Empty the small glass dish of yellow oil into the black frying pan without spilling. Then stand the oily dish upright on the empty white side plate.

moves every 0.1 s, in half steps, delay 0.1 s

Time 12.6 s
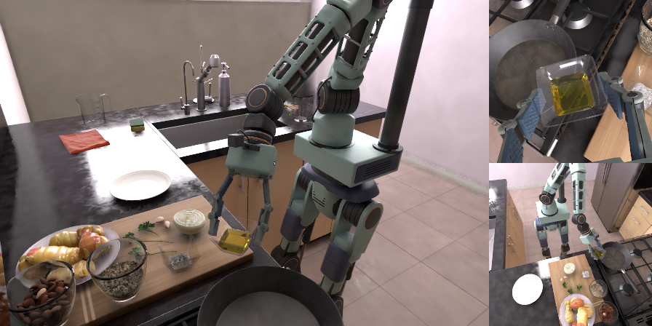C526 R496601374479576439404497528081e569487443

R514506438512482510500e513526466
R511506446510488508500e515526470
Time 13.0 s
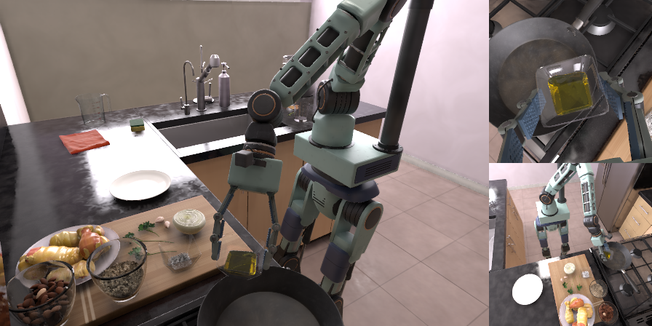C526 R499602360483581444402489513081e572493436

R502500486
hold
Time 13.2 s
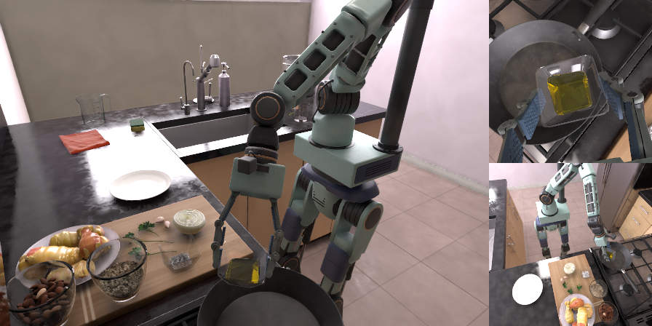C526 R500603357484582445401488511081e572495434

R500498498
hold
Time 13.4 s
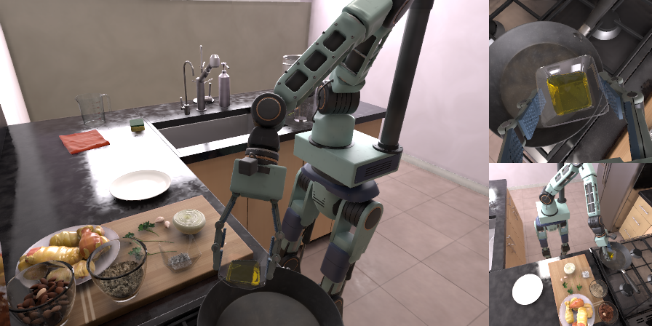C526 R500603356484581444401488511081e572495434

R500500500
hold
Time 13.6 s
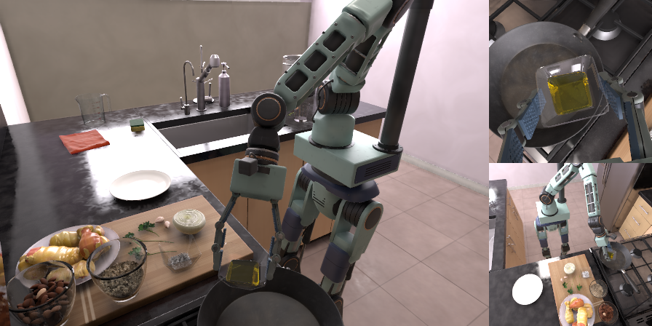C526 R500602356484581444401488511081e572495434

hold
hold
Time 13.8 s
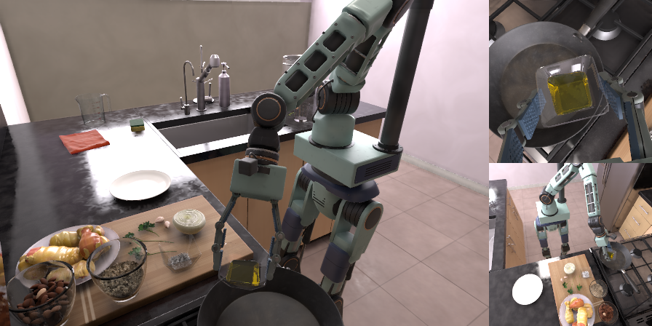C526 R500603356484581444401488511081e572495434

hold
hold
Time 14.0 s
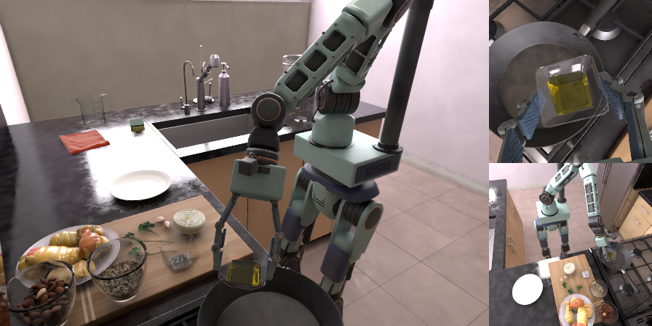C526 R500603356484581444401488511081e572495434

hold
hold
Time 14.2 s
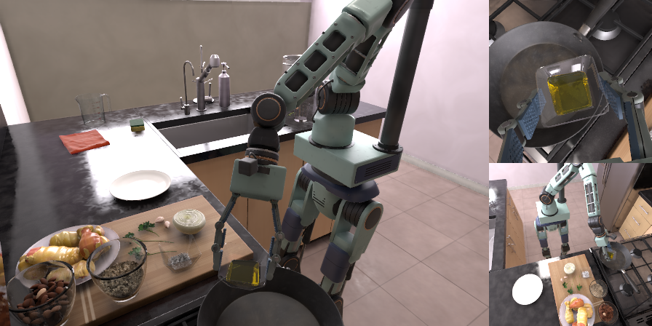C526 R500603356484581444401488511081e572495434

hold
R500500500502498502500
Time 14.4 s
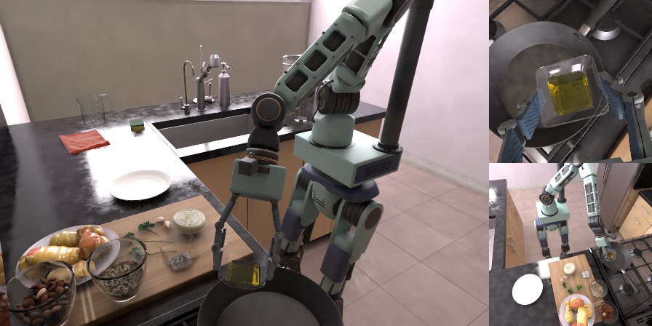C526 R500603356484581444401488511081e572495434

R498500498504496504500
R498500496508494508500
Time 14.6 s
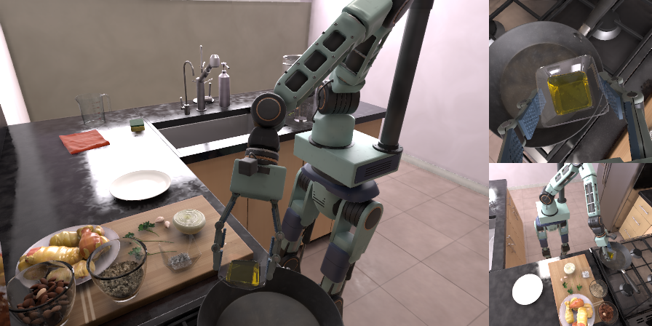C526 R500603356483582445401487511081e573495434

R498502496512492510500
R496502492518488514500
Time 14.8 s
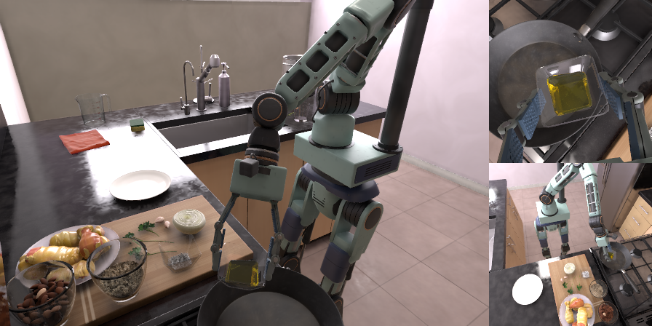C526 R500603356482583446402484508081e573496433

R494500488519486519500
R496502486519486519500
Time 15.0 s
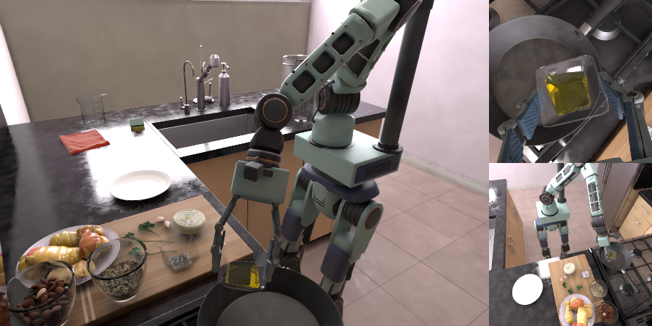C526 R500603355480585451402479503081e576498431

R496500488517486518500
R494500490516486518500
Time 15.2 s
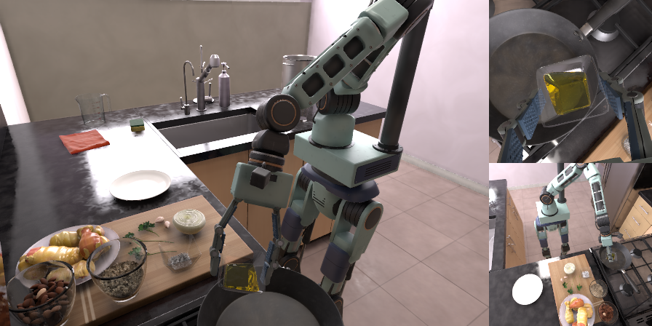C526 R499603353477587456404472495081e579501428

R498500490516488518500
R498500490514488518500
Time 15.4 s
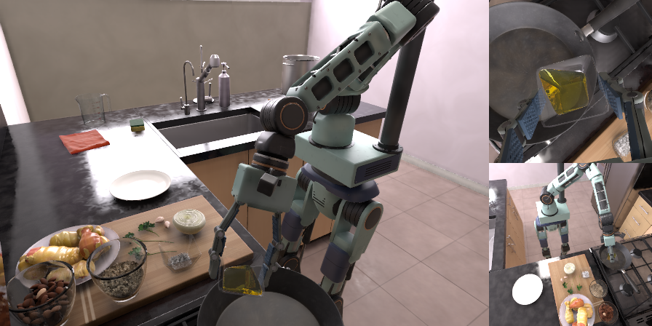C526 R499603352473588460407466488081e581503426

R500500490514488518500
R500500492514488516500
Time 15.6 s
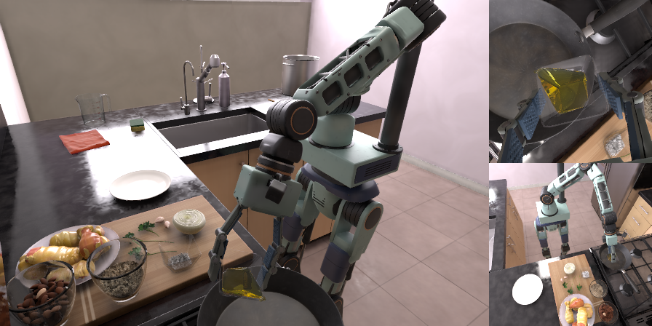C526 R499603351469588464410461482081e585506424

R500498492514488518500
R502498494512488518500
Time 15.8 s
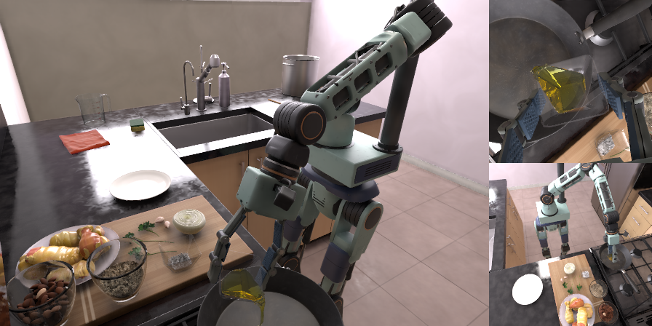C526 R499603350465587467414456476081e587508423

R502498494512488518500
R502498492512486518500
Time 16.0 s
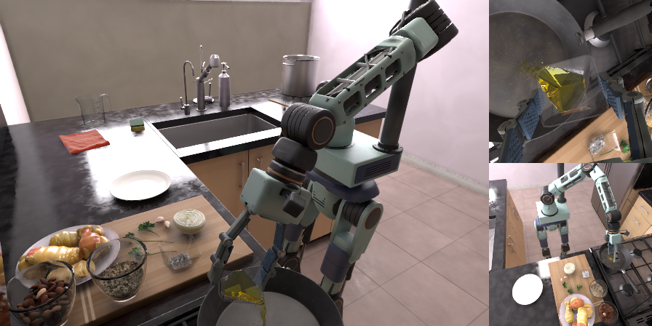C526 R499603349460586469418451470081e591511422

R502496492511488520500e536530491
R504496492511488520500e538530493
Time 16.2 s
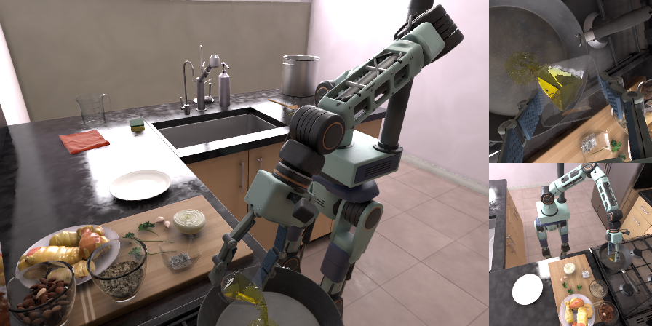C526 R499603348456585471423447463081e594513421

R506496492511488520500e536528495
R504496492509488520500e534524497
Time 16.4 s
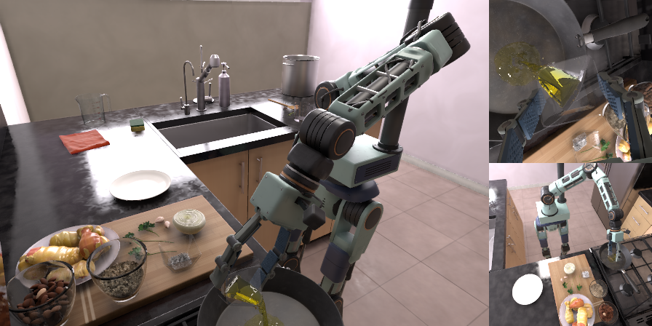C526 R500603347450582472429443457081e598516420

R504494492509486522500e536526499
R508494494509486524500
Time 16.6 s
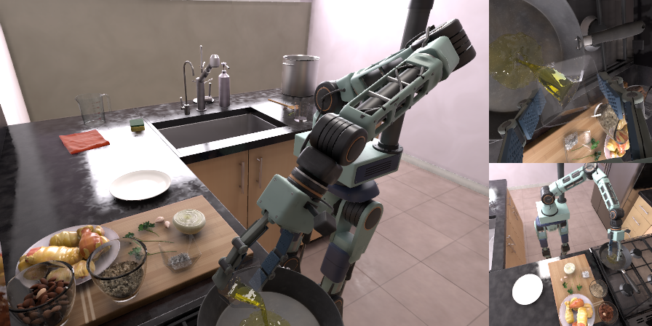C526 R500602346445579473436440452081e601519420

R508492492509484526500
R508492492509484526500
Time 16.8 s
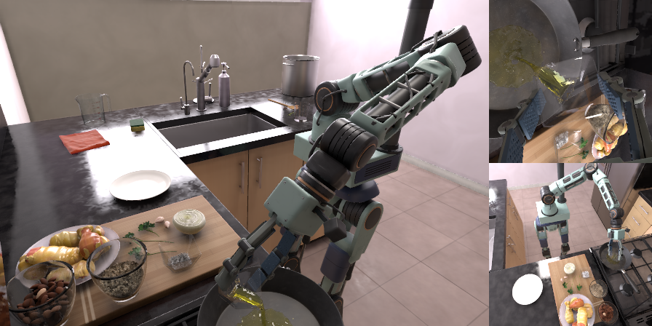C526 R501602346440575473445436446081e606522420

R510492492509486526500
R512492492509486526500
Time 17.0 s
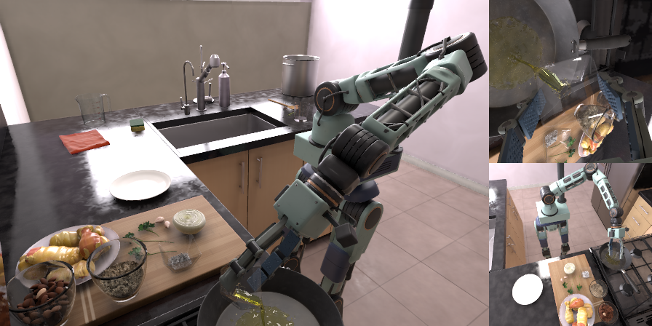C526 R502601345435570471455433441081e610525420

R512494494507486526500
R508496496505486524500
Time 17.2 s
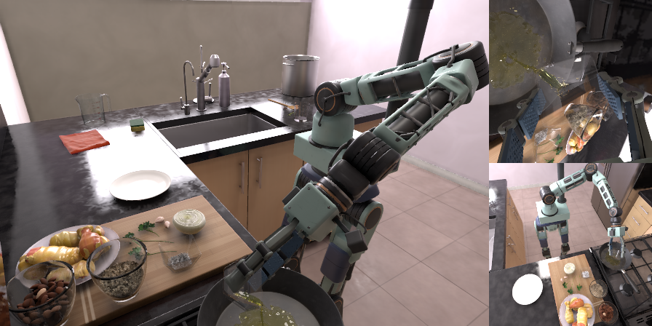C526 R503600344430564470465431436081e615529421

R508496496503488520500
R506496496504492514500
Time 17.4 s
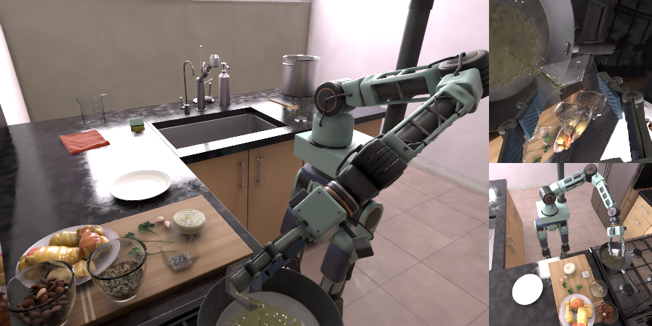C526 R504600344425558467475430433081e619533422

R506498496502494512500
R504498498502494512500
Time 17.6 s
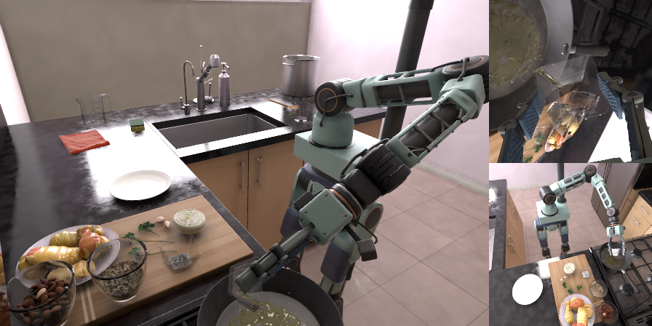C526 R505599343423554465481429432081e622536423

R506498498502494512500
R504498500502494510500
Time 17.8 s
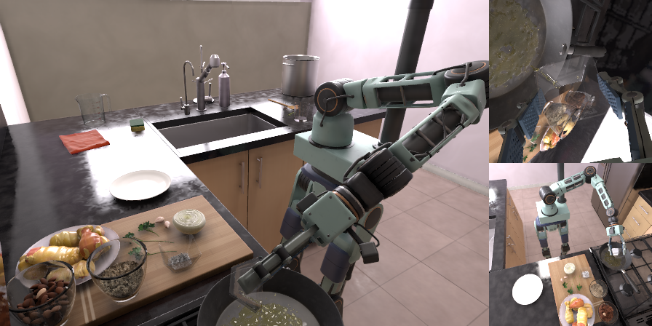C526 R506599343422551464486429431081e624538423

R502500500502496506500
hold
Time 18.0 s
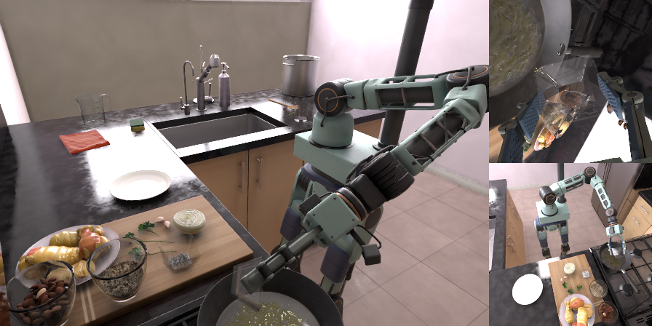C526 R506599343421548462490429430081e625540424

R502500500500500502500
hold
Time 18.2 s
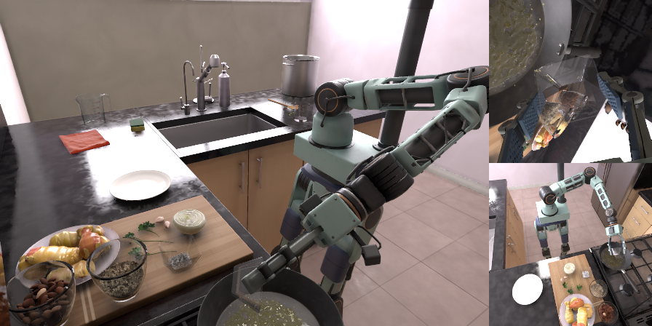C526 R506599343420547462491429430081e626540424

hold
hold
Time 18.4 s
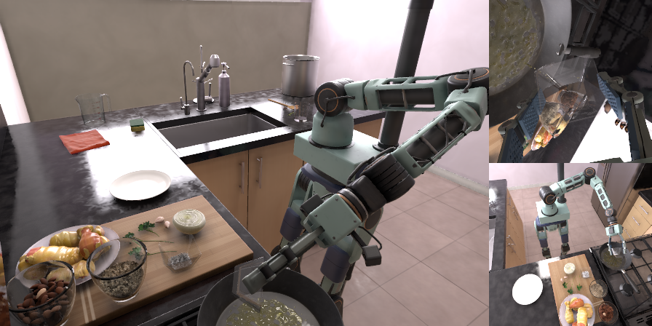C526 R507599343420547462492429430081e626541424

hold
hold
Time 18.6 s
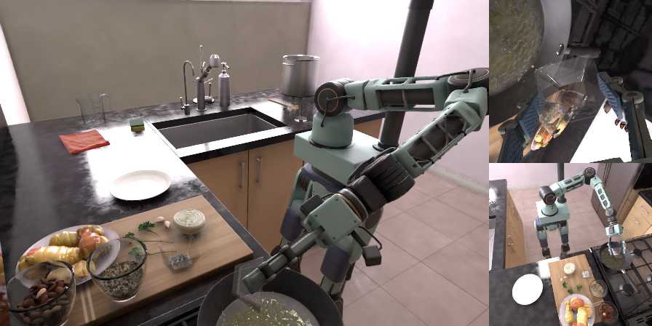C526 R506599343420547462492429430081e626541424

hold
hold
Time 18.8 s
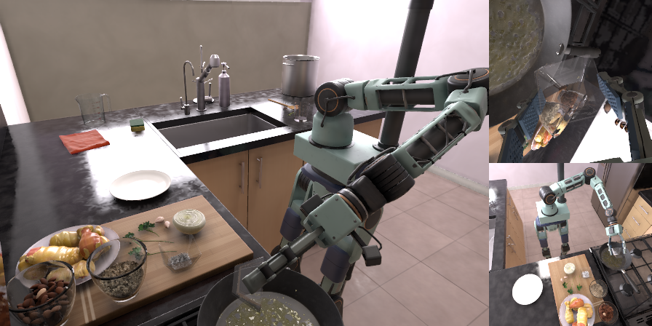C526 R506599343420547462492429430081e626541424

hold
hold
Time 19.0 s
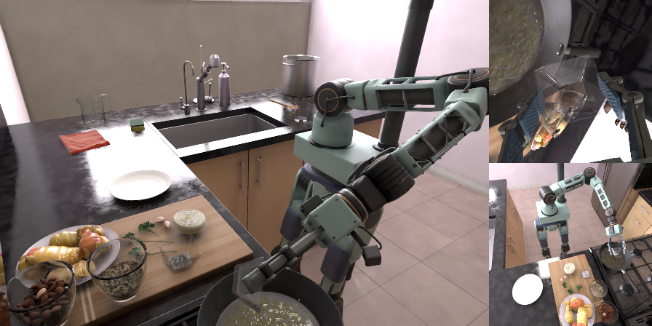C526 R506599343420547462492429430081e626541424

hold
hold
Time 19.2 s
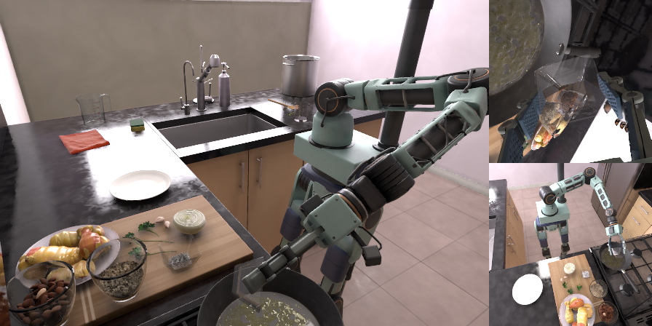C526 R506599343420547462492429430081e626541424

R498502500500500494500
R498502500498500486500
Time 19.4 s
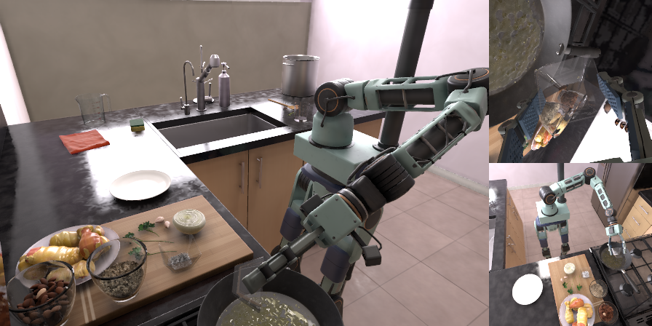C526 R506599343420547462492429430081e626541424

R498504500497504472500
R500506502495506460500
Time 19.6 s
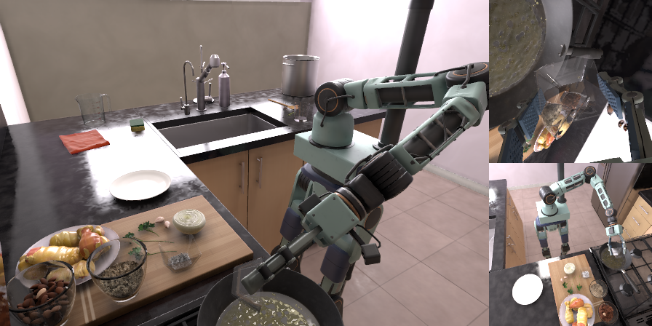C526 R506599343422550462489429430081e624537424

R502506502493510450500
R502506502490514444500
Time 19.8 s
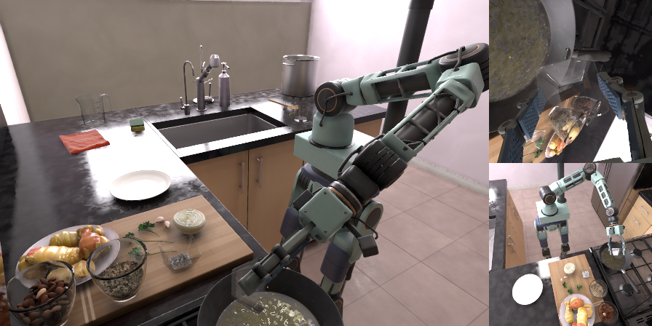C526 R506600343429560463477430432081e617526424

R502504504488518442500
R498502508486522444500
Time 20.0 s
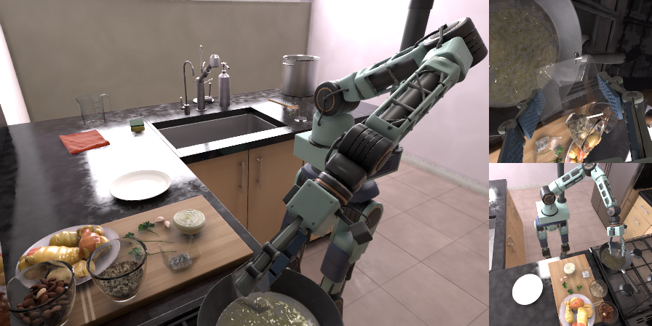C526 R506600343441572464459435436081e606515424

R491498520483526446500
R487496532479530445500
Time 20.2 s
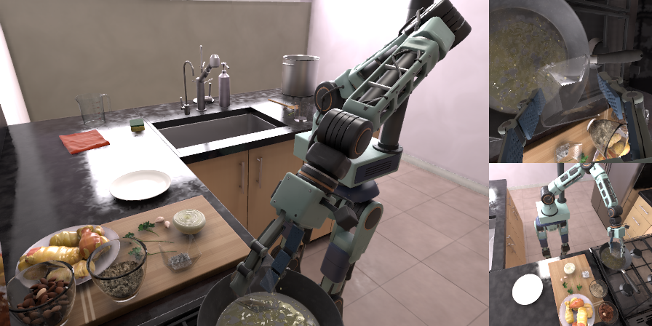C526 R506600344454581464441442444081e595508425

R477492545475534447500
R466490559473536449500
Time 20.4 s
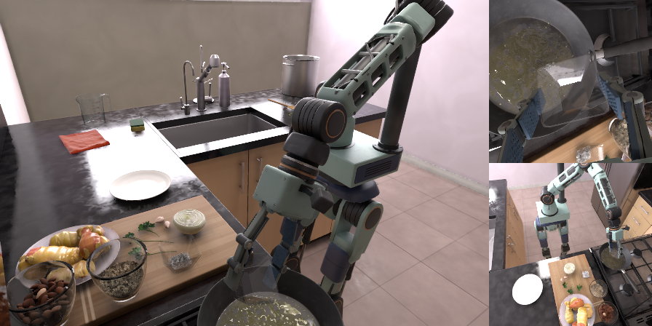C526 R505600347467587462424452455081e586502428

R458490573471536451500e413452550
R450488583469538455500e416458554
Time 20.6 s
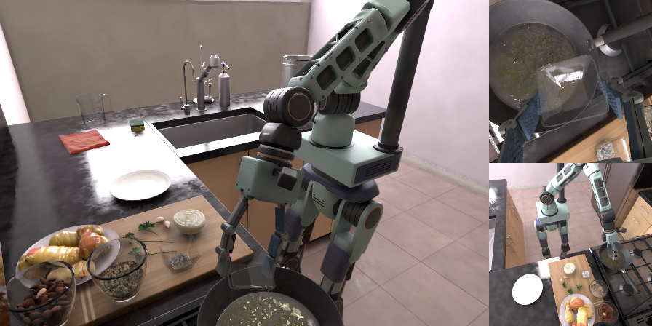C526 R501599353479588457411464471081e576496433

R444488588467538461500e424462556
R441488592469538467500e437472552
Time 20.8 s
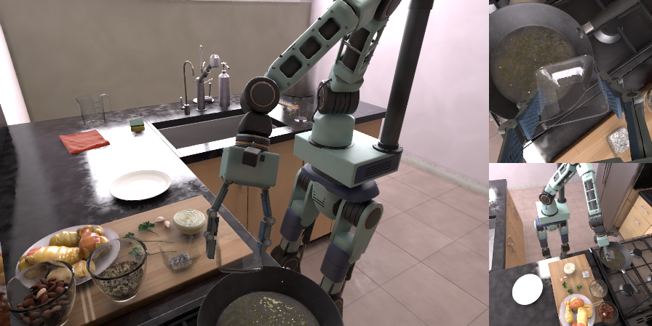C526 R495597362487585449403478488081e566491439

R439490592475538475500e455480545
R439492592482538484500e469484537
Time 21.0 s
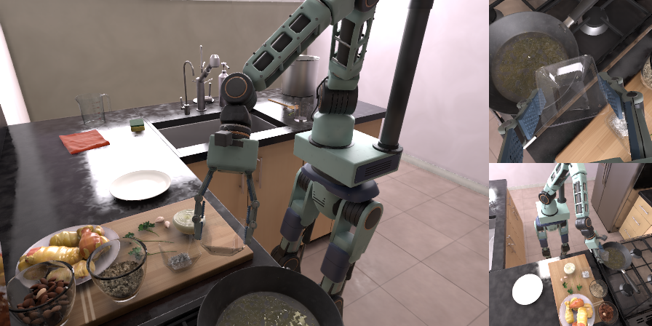C526 R488596373490580440401491505081e559488445

R437494594490538492500e483484534
R435496596496540498500e489484532
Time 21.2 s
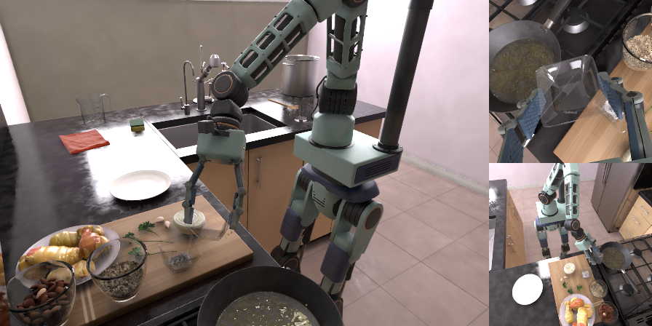C526 R482595383486576436402498519081e555486449

R435498598498540500500e493486528
R435500596500540500500e493492522
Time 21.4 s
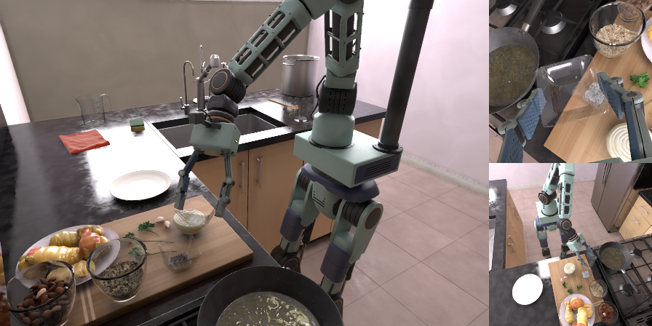C526 R474594394478575437406500534081e554484453

R435500596502538500500e494496516
R435502596502538500500
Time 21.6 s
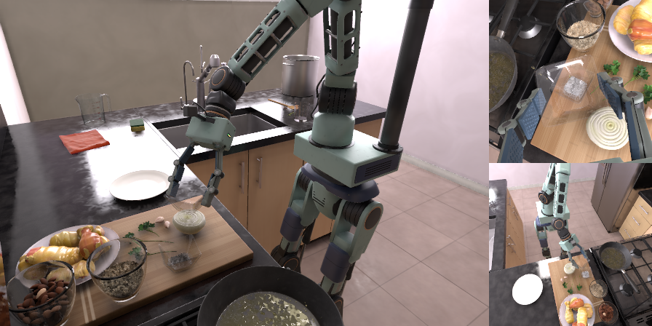C526 R467594404469574441412501548081e553483456

R435504594502538500500
R433506596502540500500
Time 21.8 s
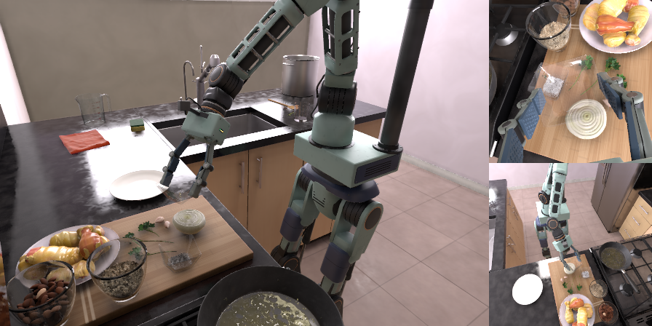C526 R460594415461574446420501559081e552483457

R433510598502540502500e480510491
R437512596502538502500e476514483
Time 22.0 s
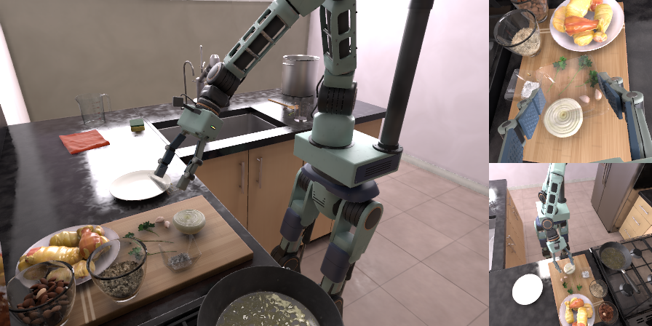C526 R453595426453575453430501571081e550483457

R435514596500540500500e468518483
R433516596500540500500e463524481
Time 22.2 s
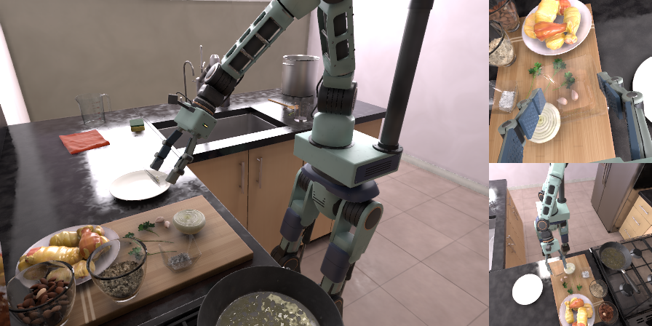C526 R446596436447575460440500580081e547485456

R435522592502538502500
R437526592502538502500
